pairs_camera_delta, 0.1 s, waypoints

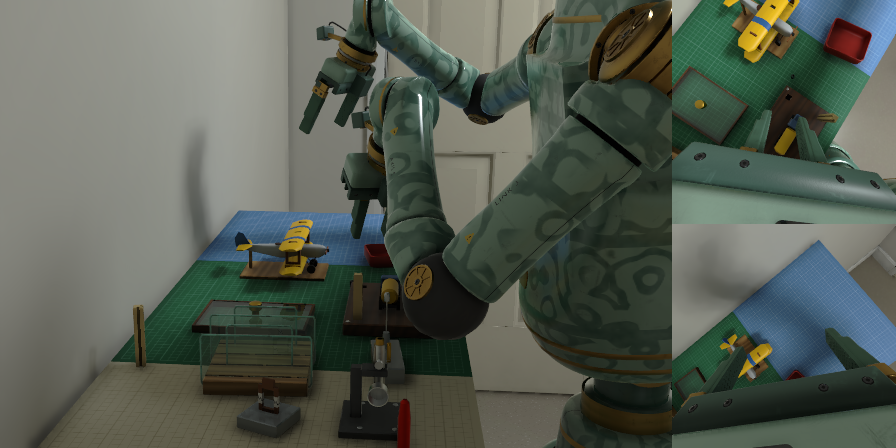R -20 -182 1493, -40 80 44, 51 -20 84, 110. L 52 6 1200, -17 74 65, 96 -3 29, 35. Base. Camera 429, 1 -97 -25

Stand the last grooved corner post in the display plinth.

R: position x=+0 y=-1 z=+0 rotation rx=+0.0 ry=-0.4 rz=-0.1 | L: position x=-73 y=+11 z=-47 rotation rx=+2.4 ry=-21.1 rz=-2.1 | base forward=+0 left=+0 turn_left=+0.0
